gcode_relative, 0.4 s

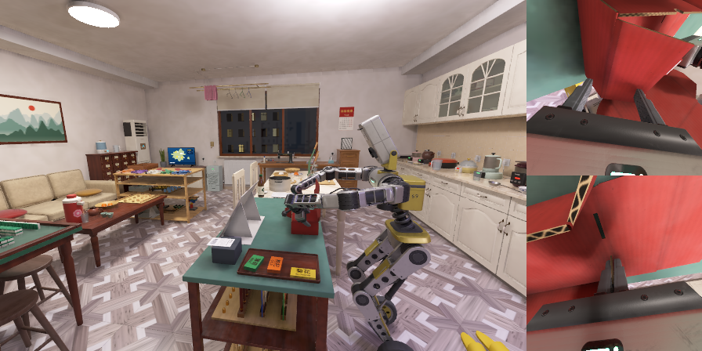R 485 -97 797, -33 -4 -94, 11 -99 0, 2. L 463 136 883, -39 -65 -65, 8 -73 68, 74. Base. Camera 415 1352 1353, 24 -95 -18, -97 -24 -1

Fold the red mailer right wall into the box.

T1 G91 G1 X-0.5 Y-1.5 Z4.8 A0.0 B0.0 C0.0 S0.0
T2 G91 G1 X-0.8 Y-14.4 Z-13.9 A13.6 B4.0 C-0.9 S74.7
